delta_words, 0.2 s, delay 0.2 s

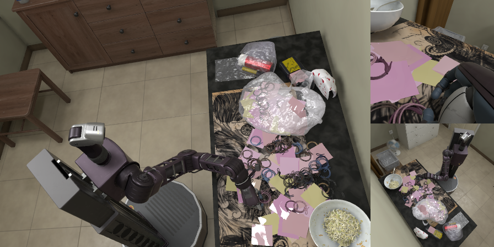R 0 1354 388, 42 91 0, 5 -2 -100, 8, tips 15 25 91, 15 54 92, 5 37 62, -8 33 55, -18 32 50. Camera 1375, -20 84 50, 97 23 0

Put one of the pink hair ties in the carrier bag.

R down 15 near 3 tipaway 0 close 1t500500500i500500500m500500500r500500500l500500500
